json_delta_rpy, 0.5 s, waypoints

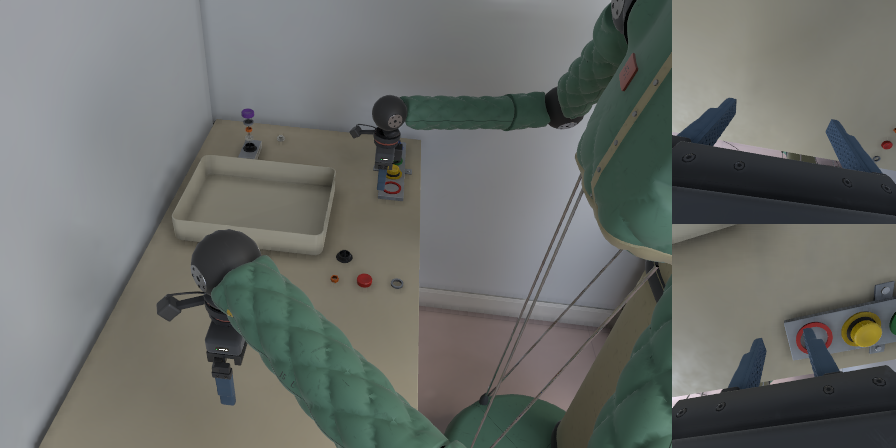R 526 -415 868, 0 0 -100, 0 -100 0, 47. L 716 368 1075, 0 0 -100, 0 -100 0, 110. Base. Camera 542 867 1803, 6 -75 -65, -99 -12 4

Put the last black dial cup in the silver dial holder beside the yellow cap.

{"right": {"position": {"x": 51.3, "y": 178.6, "z": -0.2}, "rotation": {"roll": 0.2, "pitch": 0.0, "yaw": 0.0}}, "left": {"position": {"x": -0.2, "y": 1.1, "z": -0.4}}}
